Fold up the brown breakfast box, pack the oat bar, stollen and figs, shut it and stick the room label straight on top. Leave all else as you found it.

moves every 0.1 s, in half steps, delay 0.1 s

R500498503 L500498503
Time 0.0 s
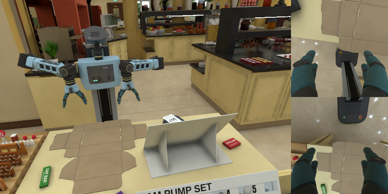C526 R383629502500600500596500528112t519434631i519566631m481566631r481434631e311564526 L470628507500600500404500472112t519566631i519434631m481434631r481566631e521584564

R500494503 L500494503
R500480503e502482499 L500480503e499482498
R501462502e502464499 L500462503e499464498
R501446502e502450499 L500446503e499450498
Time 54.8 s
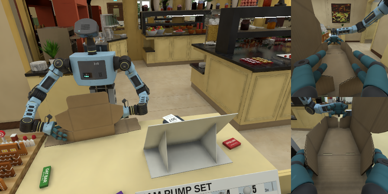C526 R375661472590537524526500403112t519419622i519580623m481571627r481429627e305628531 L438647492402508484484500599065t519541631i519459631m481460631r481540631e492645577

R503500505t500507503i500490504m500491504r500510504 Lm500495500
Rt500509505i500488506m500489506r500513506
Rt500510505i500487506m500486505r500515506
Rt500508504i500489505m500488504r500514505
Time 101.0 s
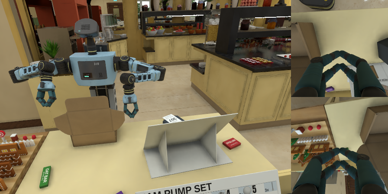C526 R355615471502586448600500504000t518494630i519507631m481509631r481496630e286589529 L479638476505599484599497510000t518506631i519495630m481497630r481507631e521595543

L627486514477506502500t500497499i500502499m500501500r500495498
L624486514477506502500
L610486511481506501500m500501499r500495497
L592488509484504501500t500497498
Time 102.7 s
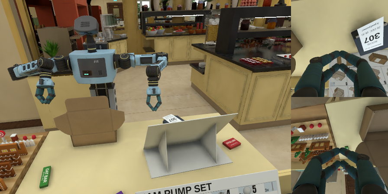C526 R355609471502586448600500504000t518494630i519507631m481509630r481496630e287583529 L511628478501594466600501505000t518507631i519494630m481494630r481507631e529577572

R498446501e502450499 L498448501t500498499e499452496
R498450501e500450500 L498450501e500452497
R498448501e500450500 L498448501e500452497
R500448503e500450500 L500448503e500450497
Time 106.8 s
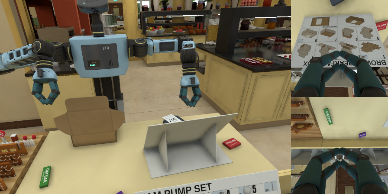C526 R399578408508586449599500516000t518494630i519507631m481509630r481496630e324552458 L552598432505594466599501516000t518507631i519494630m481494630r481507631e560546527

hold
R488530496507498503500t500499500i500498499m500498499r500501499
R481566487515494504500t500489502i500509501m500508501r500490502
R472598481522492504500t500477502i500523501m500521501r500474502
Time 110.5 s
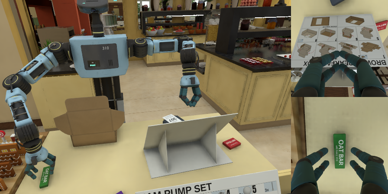C526 R379662394500600501594500533054t518465631i519535631m481535631r481465631e340578453 L552598432505594466599501516000t518507631i519494630m481494630r481507631e560546527

R500530503
hold
hold
hold
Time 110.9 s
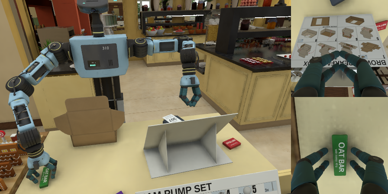C526 R379668394500600500594500533054t518465631i519535631m481535631r481465631e342580453 L552598432505594466599501516000t518507631i519494630m481494630r481507631e560546527

hold
hold
Rt500512500i500488500m500488500r500512500 L498468501
L498438501
Rt500512500i500488500m500488500r500512500 L498416501
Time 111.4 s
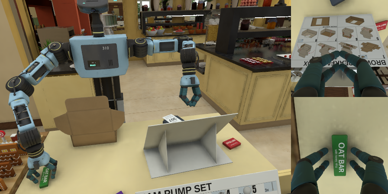C526 R379668394500600500594500533049t518468631i519533631m481533631r481467631e342580453 L552597432505594466599501516000t518507631i519494630m481494630r481507631e560546527

Rt500502499i500497499m500498499r500503499 L497418502
Rt500505499i500491498m500492498r500509498 L497442502
Rt500510497i500484495m500485495r500515495
Rt500513496i500480494m500481494r500519494 Lt500497499
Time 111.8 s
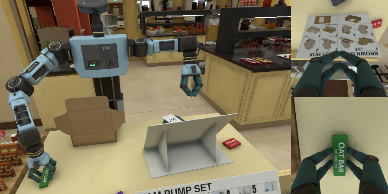C526 R379668394500600500594500533031t518477631i519524631m481524631r481476631e342580453 L552584432505594466599501516000t518507631i519494630m481494630r481507631e560545526

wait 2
Ri500481493m500482494
hold
R498496501
R498480501
R498458501
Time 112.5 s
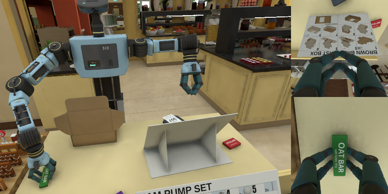C526 R379668394500600500594500533029t518478630i519523631m481522630r481478631e342580453 L552583432505594466599501516000t518507631i519494630m481494630r481507631e560545526

R498438504498496501500e476468497
R498426504498490501500
R496420508495478503500
R495420511493466505500
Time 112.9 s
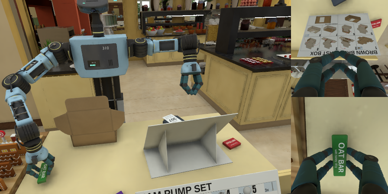C526 R379660394500600499594501535029t518478630i519523631m481522630r481478631e338576453 L552583432505594466599501516000t518507631i519494630m481494630r481507631e560545526

R495424513492458506500
R493428515490456507500
R493428515490454507500 Lt500498499
R493430515490454507500
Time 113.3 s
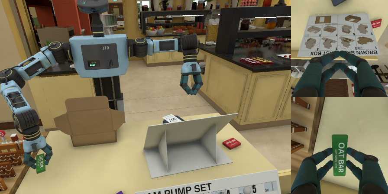C526 R378646396497600494584506554029t518478630i519523631m481522630r481478631e331570455 L552583432505594466599501516000t518507631i519494630m481494630r481507631e560545526

R493430515490454507500
R493430515490454507500
R493430515489456505500
R493430515492456506500
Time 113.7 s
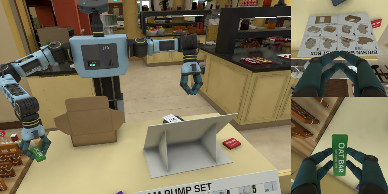C526 R377635398496599486566513574029t518478630i519523631m481522630r481478631e326565458 L552583432505594466599501516000t518507631i519494630m481494630r481507631e560545526

R492432513492456506500
R492430513490454507500
R493432515490454507500
R491430516490454507500
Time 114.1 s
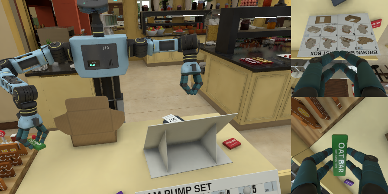C526 R376623400497598479544520588029t518478630i519523631m481522630r481478631e321560462 L552583432505594466599501516000t518507631i519494630m481494630r481507631e560545526

R491432516490456507500
R492430513489456505500
R493432515490456507500
R493430515490454507500
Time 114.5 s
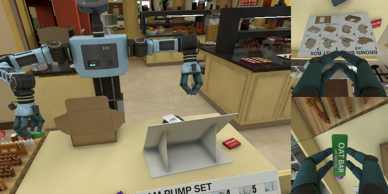C526 R375611402499596472518527595029t518478630i519523631m481522630r481478631e317555467 L552583432505594466599501516000t518507631i519494630m481494630r481507631e560545526

R492432513490456507500
R492438513492460506500
R494458509495472503500
R496478505
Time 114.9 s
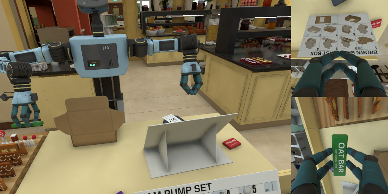C526 R374599404504594467492533594029t518478630i519523631m481522630r481478631e314551472 L552583432505594466599501516000t518507631i519494630m481494630r481507631e560545526

hold
hold
hold
hold
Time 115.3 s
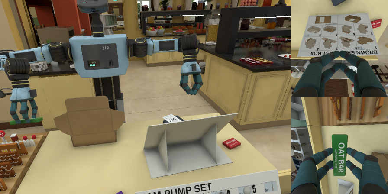C526 R374597404505594467486534593029t518478630i519523631m481522630r481478631e313551473 L552583432505594466599501516000t518507631i519494630m481494630r481507631e560545526

hold
hold
R498500504 L500498503
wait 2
L498498504
R500498503
hold
L500498503
B499502497
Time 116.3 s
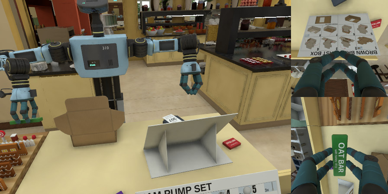C526 R373597404505594467486534593029t518478630i519523631m481522630r481478631e313551473 L552582432505594466599501516000t518507631i519494630m481494630r481507631e560545526

B494510487
B488521472
B483532458
B479541446
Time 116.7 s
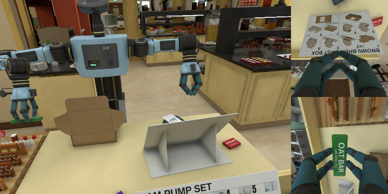C526 R371598409504594467490533594029t518478630i519523631m481522630r481478631e315551481 L550582430504594466599500512000t518507631i519494630m481494630r481507631e564545524

R509494506498500501500 B475548437
R504498502 B473553430
B472556427
B472556427
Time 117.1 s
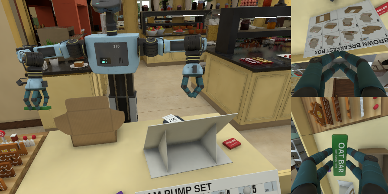C526 R370597435498594466507534594029t518478630i519523631m481522630r481478631e327551515 L550582423497594466600501494000t518507631i519494630m481494630r481507631e579545512

Lt500497499 B473553430
B476548436
B479541446
B483532457
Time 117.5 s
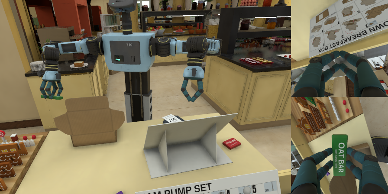C526 R374596464490594467526534590029t518478630i519523631m481522630r481478631e347551551 L547582414490594467596501473000t518507631i519494630m481494630r481507631e593545495

B488522471
B494511486
hold
hold
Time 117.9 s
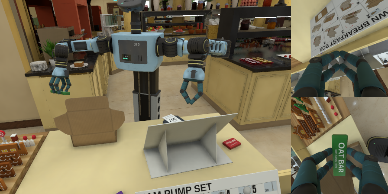C526 R378596476487594468534534587029t518478630i519523631m481522630r481478631e359551566 L546582411487594468593501464000t518506631i519494630m481494630r481507631e599545487

hold
hold
hold
R523520498504492499500
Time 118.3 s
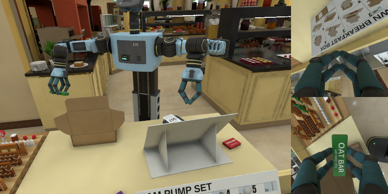C526 R376597476488594468534534587029t518478630i519523631m481522630r481478631e359551566 L544582410487594468593500464000t518506631i519494630m481494630r481507631e599545487

R539548490512484499500
R555574484518476497500
R565586481520472498500
R572590481520470498500 Lt500498499
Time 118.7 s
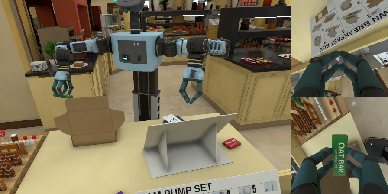C526 R382603475490596473528529592029t518478630i519523631m481522630r481478631e359553561 L545582411487594468593501464000t518506631i519494630m481494630r481507631e599545487

R575590482520468498500
R575590482519468496500
R575590482521468495500
R575590482520468498500
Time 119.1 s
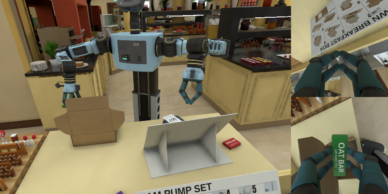C526 R394619471495599484511516598029t518478630i519523631m481522630r481478631e361561548 L545582410487594468593501464000t518507631i519494630m481494630r481507631e599545487

R572590481520468498500
R565580484518472497500
R555566488513478498500
R534540493509486499500
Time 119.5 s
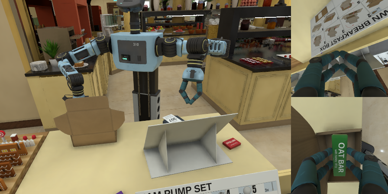C526 R406635468499600496493503600029t518478630i519523631m481522630r481478631e368569535 L545582410487594468593501464000t518507631i519494630m481494630r481507631e599545487

hold
hold
hold
hold
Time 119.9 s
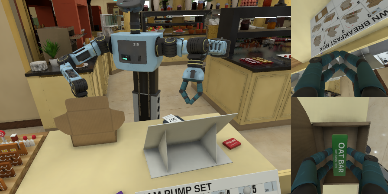C526 R411640467500600501487499599029t518478630i519523631m481522630r481478631e371571530 L545582410487594468593501464000t518507631i519494630m481494630r481507631e599545487

hold
hold
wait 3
R497530502e503504498
R496564501
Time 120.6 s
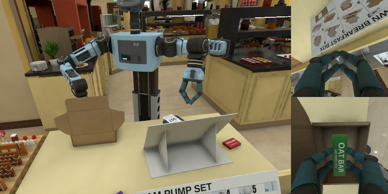C526 R411640467500600500487500599029t518478630i519523631m481522630r481478631e371571530 L545582410487594468593501464000t518507631i519494630m481494630r481507631e599545487

R496596501
R494608499
R497600502
R497582502
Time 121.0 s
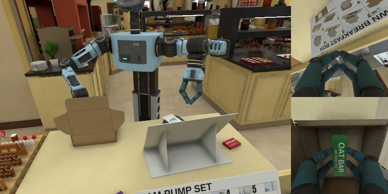C526 R410656466500600501487499599029t518478630i519523631m481522630r481478631e374576529 L545582410487594468593501464000t518507631i519494630m481494630r481507631e599545487

R500562503
R500548503
R500530503
hold
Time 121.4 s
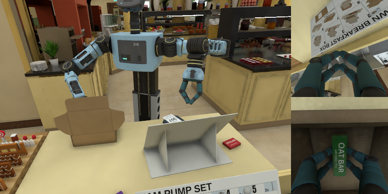C526 R410667466500600501487499599029t518478630i519523631m481522630r481478631e377581528 L545582410487594468593501464000t518507631i519494630m481494630r481507631e599545487

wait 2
Rt500509497i500486495m500486495r500512496
Rt500503499i500495499m500495499r500504499
Rt500499500i500501500m500501500r500499500
Rt500497500i500503500m500503500r500497500
